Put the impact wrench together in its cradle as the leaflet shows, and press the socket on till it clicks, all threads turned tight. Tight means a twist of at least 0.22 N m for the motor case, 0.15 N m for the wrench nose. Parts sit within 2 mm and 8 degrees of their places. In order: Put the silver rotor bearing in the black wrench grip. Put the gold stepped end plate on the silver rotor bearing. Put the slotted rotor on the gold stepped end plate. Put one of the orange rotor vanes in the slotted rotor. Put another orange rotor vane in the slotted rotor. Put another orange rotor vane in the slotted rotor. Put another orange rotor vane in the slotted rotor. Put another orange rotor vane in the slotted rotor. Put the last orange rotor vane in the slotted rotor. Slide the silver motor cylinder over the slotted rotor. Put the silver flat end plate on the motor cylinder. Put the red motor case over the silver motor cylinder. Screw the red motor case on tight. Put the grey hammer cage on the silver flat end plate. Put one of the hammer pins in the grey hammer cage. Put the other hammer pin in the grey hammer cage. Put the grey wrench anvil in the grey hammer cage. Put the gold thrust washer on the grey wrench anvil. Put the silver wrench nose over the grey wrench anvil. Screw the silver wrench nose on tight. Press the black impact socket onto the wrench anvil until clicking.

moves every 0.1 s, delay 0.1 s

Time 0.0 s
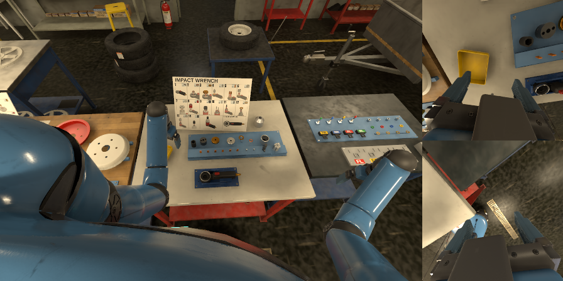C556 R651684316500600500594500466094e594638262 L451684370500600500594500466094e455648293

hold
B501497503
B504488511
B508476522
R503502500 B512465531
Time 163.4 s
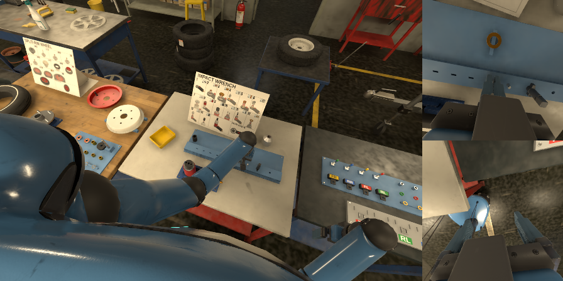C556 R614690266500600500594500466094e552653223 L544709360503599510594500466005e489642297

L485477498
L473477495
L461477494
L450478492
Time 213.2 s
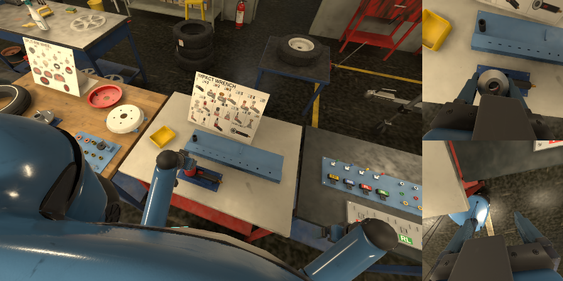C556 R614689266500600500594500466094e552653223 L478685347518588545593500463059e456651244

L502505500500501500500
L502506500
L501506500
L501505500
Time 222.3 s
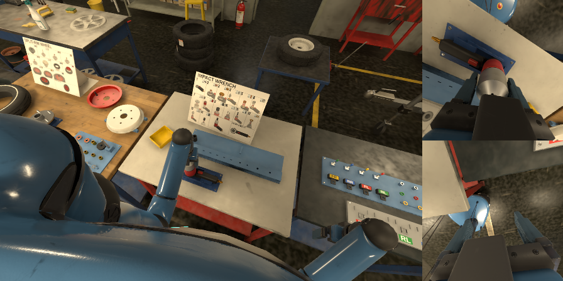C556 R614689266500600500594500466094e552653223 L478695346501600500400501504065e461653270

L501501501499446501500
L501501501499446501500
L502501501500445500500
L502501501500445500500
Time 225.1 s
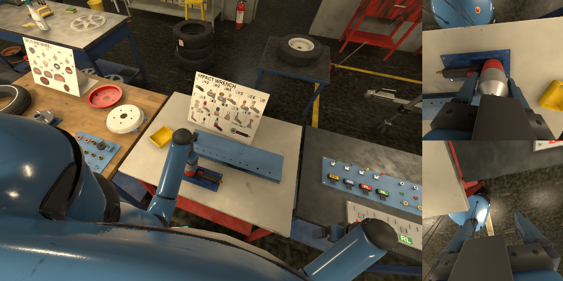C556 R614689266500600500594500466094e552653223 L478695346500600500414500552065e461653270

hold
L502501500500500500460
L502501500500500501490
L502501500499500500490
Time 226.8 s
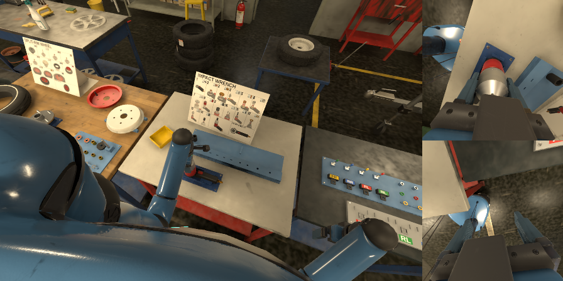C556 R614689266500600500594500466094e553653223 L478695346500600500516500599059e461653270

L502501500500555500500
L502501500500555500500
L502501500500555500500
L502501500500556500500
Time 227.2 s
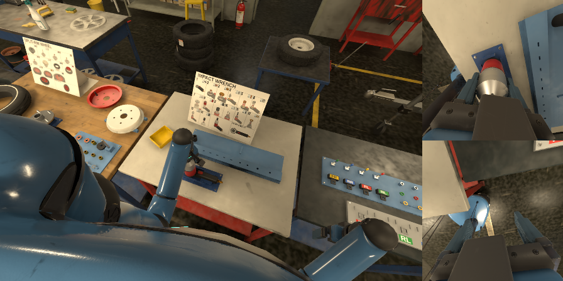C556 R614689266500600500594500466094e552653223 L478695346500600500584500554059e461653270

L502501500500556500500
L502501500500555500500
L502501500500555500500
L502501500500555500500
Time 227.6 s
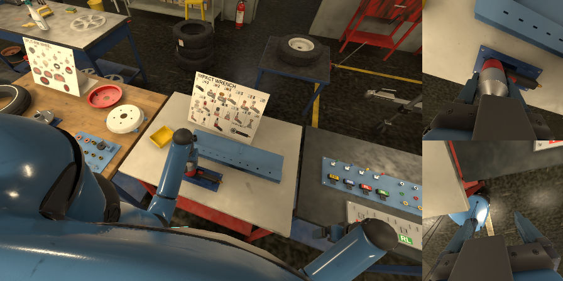C556 R614689266500600500594500466094e553653223 L478695346500600500596500473059e461653270

L502501500500555499500
L502501500500555499500
L502501500500555500500
L502501500500555500500
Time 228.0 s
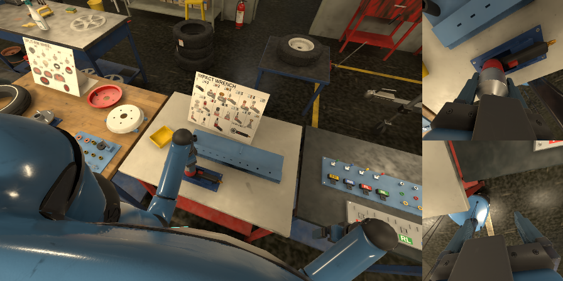C556 R614689266500600500594500466094e552653223 L478695346500600500544500410059e461653270

L502501500500555500500
L502501500500555500500
L502501500500555500500
L502501500500555500500
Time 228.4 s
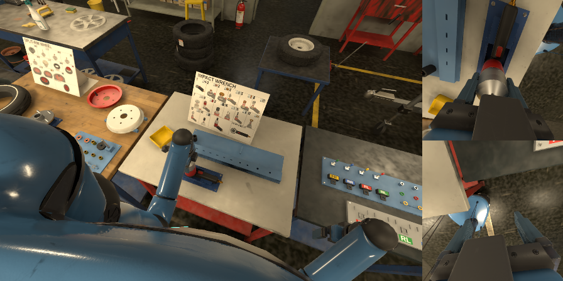C556 R614689266500600500594500466094e553653223 L478695346500600500462500408059e461653270

L502501500500554500500
L502501500500554500500
L502501500500555500500
L502501500500551500510
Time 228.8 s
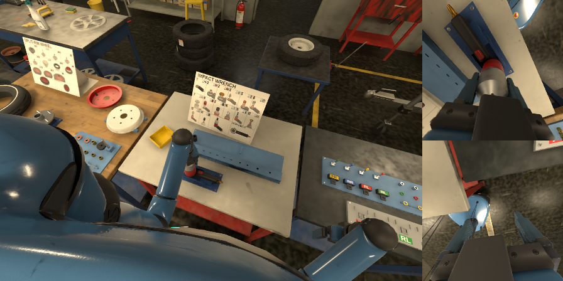C556 R614689266500600500594500466094e553653223 L478695346500600500406500466059e461653270

L502501500500531500506
L502500500500510500500
hold
L502501501500500500500
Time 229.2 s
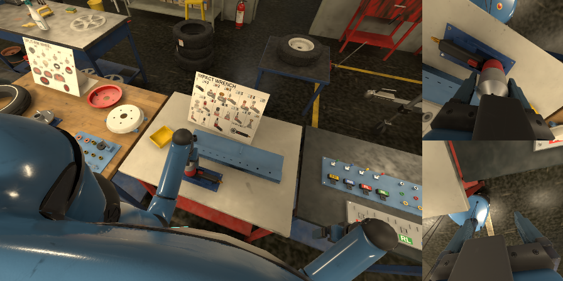C556 R614689266500600500594500466094e552653223 L478695346500600500400500504067e461653270

hold
L501501501
hold
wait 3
L501501501500477500500
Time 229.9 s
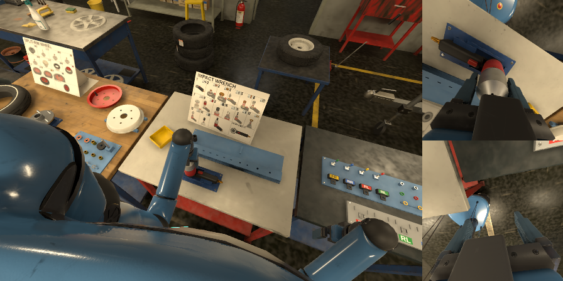C556 R614689266500600500594500466094e552653223 L478695346500600500400500504065e461653270

L501501501500453500500
L502501500500446500500
L502501500499446500500
L501500501499445500500
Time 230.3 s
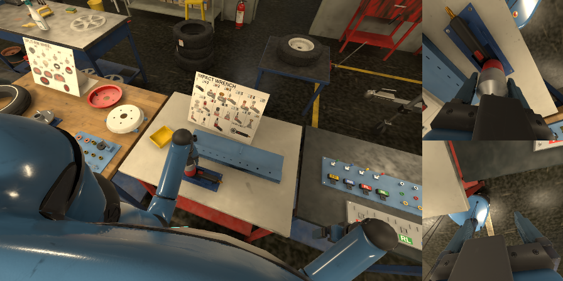C556 R614689266500600500594500466094e552653223 L478695346501600500418501442065e461653270

L501500501500445501500
L502501501500446501500
L502501501500446500500
L501501501500445500500
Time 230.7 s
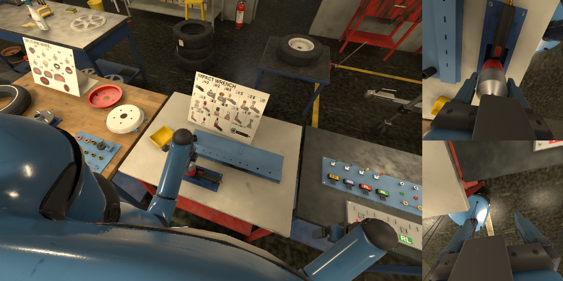C556 R614689266500600500594500466094e552653223 L478695346500600500478500402065e461653270

L501501500500445500500
L501501500499446500500
L502501501499446500500
L502501501500445500500
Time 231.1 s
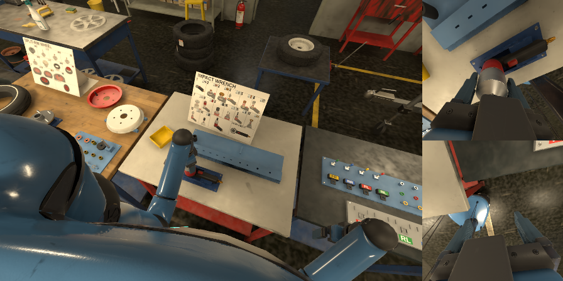C556 R614689266500600500594500466094e552653223 L478695346500600500558500419065e461653270

L501501500500445500500
L501500500500445500500
L502500501500445500500
L502501501500446500500
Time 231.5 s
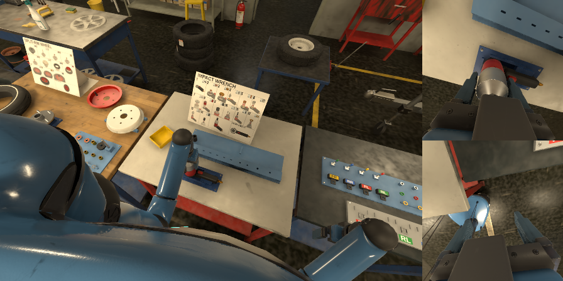C556 R614689266500600500594500466094e552653223 L478695346500600500599500489065e461653270

L501501501500446500500
L501501500499445500500
L501501500499445500500
L502501501500446500500
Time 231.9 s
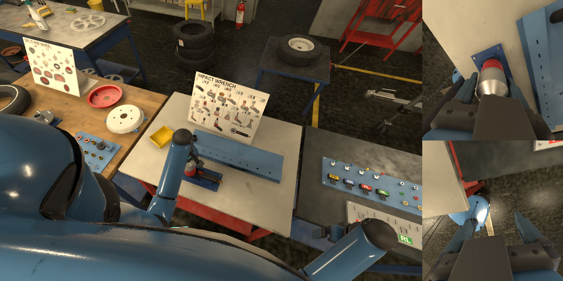C556 R614689266500600500594500466094e552653223 L478695346500600500575500567065e461653270

L502501501500446500500
L501501501500445500500
L501501501500445500500
L501501500500445501500
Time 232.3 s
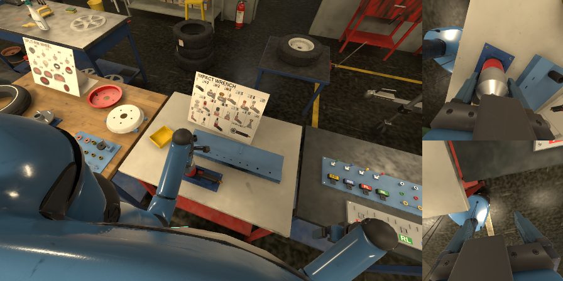C556 R614689266500600500594500466094e552653223 L478695346501600500500500600065e461653270

L502500500500446501500
L502500501500446500500
L501501501500449500460
L501501501500468500460
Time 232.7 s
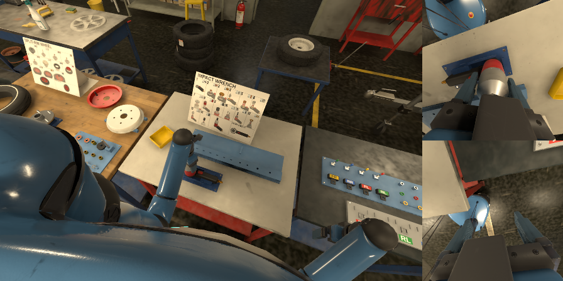C556 R614689266500600500594500466094e552653223 L478695346500600500426500567065e461653270

L502501500500489500460
hold
hold
L501501501
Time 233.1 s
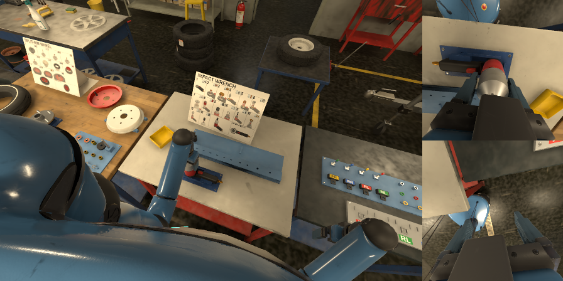C556 R614689266500600500594500466094e552653223 L478695346500600500410500543065e461653270

L501501501500501500460
L501501501500501500490
L502501501500500500490
L502501501500500500490
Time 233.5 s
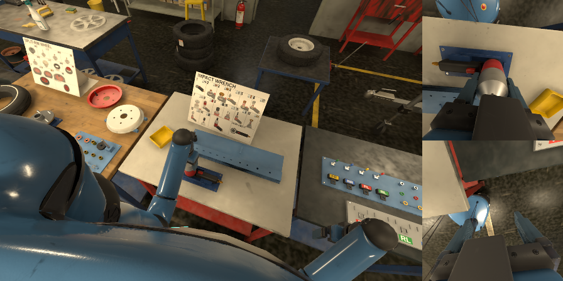C556 R614689266500600500594500466094e552653223 L477695346500600500410500544059e461653270

hold
hold
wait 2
L501501501500523500500
L501501501500547500500
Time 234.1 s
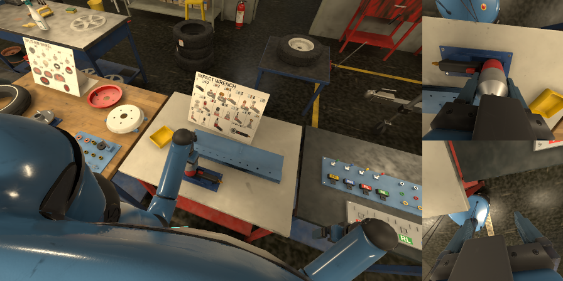C556 R614689266500600500594500466094e552653223 L478695346500600500410500544059e461653270

L502501501500554500500
L502501501500554500500
L502501501500554500500
L502501501500554500500
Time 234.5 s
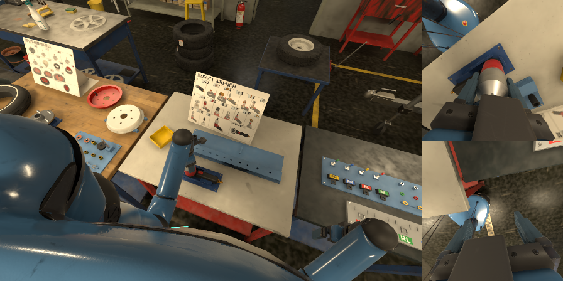C556 R614689266500600500594500466094e553653223 L478695346500600500466500594059e461653270

L502501501500555500500
L502501501500555500500
L502501500500555500500
L502501500500555500500
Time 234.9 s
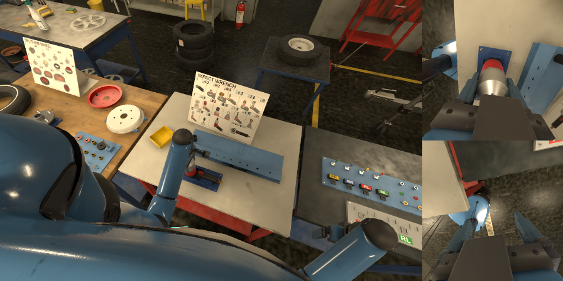C556 R614689266500600500594500466094e552653223 L478695346500600500547500588059e461653270

L502501500500554500500
L502501500500554500500
L501501500500555500500
L501501500500555500500
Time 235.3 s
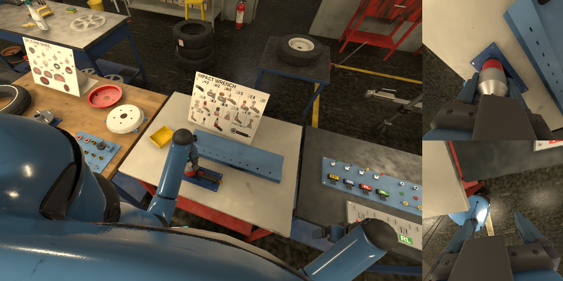C556 R614689266500600500594500466094e553653223 L478695346500600500597500525059e461653270

L502501500500555500500
L502501500500555500500
L501501500500554500500
L501501500500554500500
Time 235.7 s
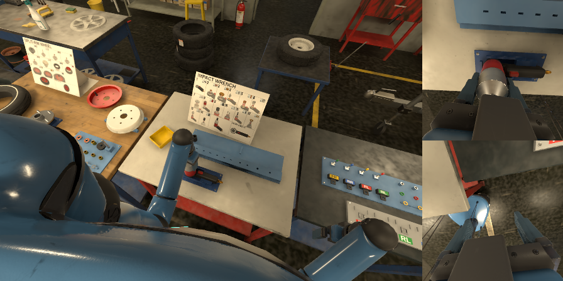C556 R614689266500600500594500466094e552653223 L478695346500600500583500444059e461653270

L501501501500555500500
L501501501500555500500
L501501501500554500500
L501501501500554500500
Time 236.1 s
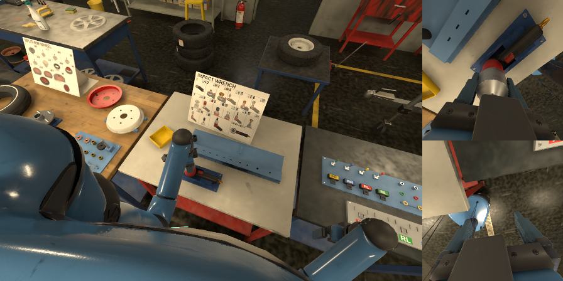C556 R614689266500600500594500466094e552653223 L477695346500600500513500401059e461653270

L501501501500555500500
L501501501500555500500
L501501501500555500500
L501501501500555500500
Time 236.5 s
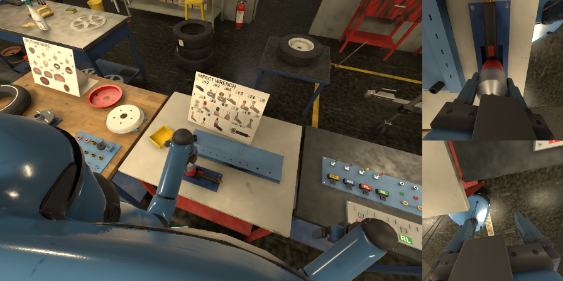C556 R614689266500600500594500466094e552653223 L478695346500600500435500424059e461653270

L501501501500555500500
L501501501500550500510
L501500501500531500506
hold
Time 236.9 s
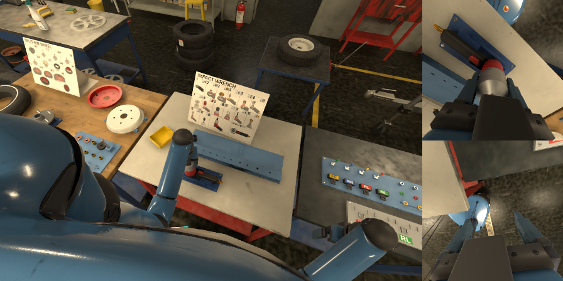C556 R614689266500600500594500466094e552653223 L478696346500600500400500495059e461653270

hold
L502501500500500500500
L502501500
hold
hold
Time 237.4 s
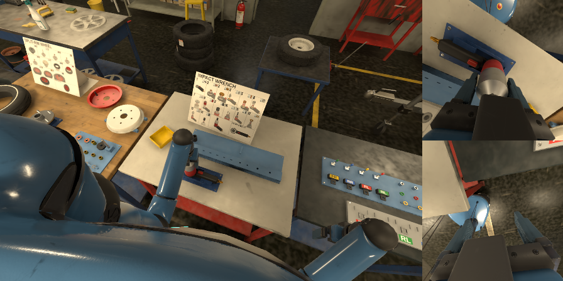C556 R614689266500600500594500466094e552653223 L478695346500600500400500504065e461653270

hold
L501501501500476500500
L501501501500452500500
L502501500500444500500
L502501500500444500500
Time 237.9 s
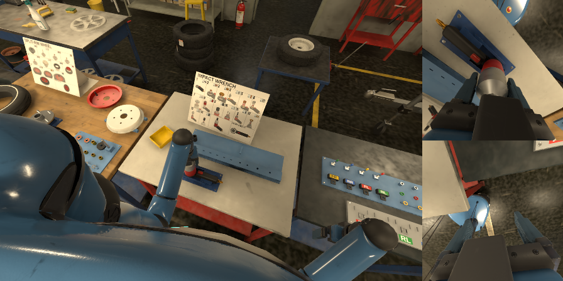C556 R614689266500600500594500466094e552653223 L478695346500600500405500469065e461653270

L501501501500444500500
L501501501500444500500
L502501501499444500500
L502501500499444500500
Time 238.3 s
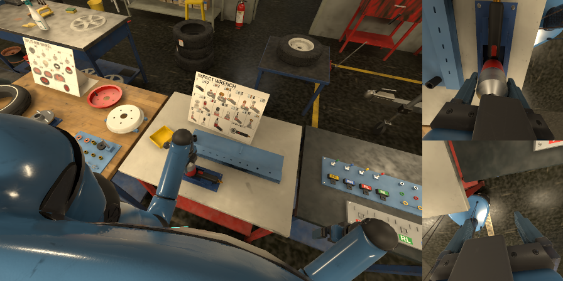C556 R614689266500600500594500466094e552653223 L478695346501600500462501408065e461653270

L501501500500444501500
L501501501500448501460
L502500501500468500460
L501500501500489500460
